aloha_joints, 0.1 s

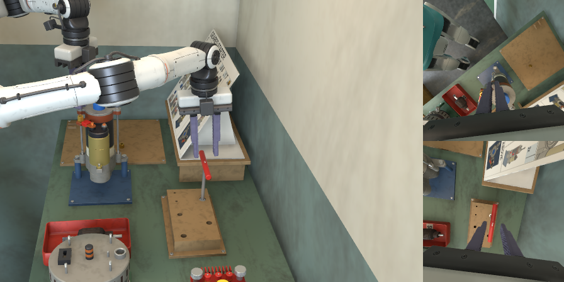R joints 104 25 -112 54 -74 82 -39, 630 -253 179, 7 -4 -100, 90 -42 8, 39. L joints 101 17 -83 98 -78 99 -152, 405 22 248, 0 0 -100, 81 58 0, 9. Torso joints 360. Base. Camera -68 -1226 846, 52 71 -47, 82 -56 7
[1.766, 0.297, -1.449, 1.704, -1.359, 1.720, -2.655, 0.07, 1.811, 0.434, -1.958, 0.935, -1.291, 1.428, -0.682, 0.31, 0.360, 0.000, 0.000, 0.000]

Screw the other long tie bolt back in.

[1.754, 0.295, -1.435, 1.703, -1.368, 1.732, -2.836, 0.00, 1.811, 0.434, -1.958, 0.935, -1.291, 1.428, -0.682, 0.31, 0.360, 0.000, 0.000, 0.000]
